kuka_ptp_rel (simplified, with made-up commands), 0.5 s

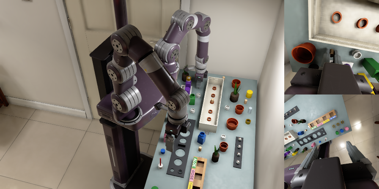R joints 13 -3 7 123 0 52 -13, 328 -249 1229, 0 0 -100, 0 -100 0, 94. L joints 74 43 60 73 2 3 -60, 146 484 828, 0 0 -100, 26 -96 0, 15. Torso joints 853. Base. Camera 622 -917 2210, -39 59 -71, 86 51 -5

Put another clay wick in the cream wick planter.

R: PTP_REL {A1 -0.08, A2 0.02, A3 -0.02, A4 -0.05, A5 -0.02, A6 0.06, A7 0.09}
L: PTP_REL {A1 -1.42, A2 -18.35, A3 -2.13, A4 13.58, A5 -1.28, A6 6.92, A7 2.70}
L: GRIP(12.0)
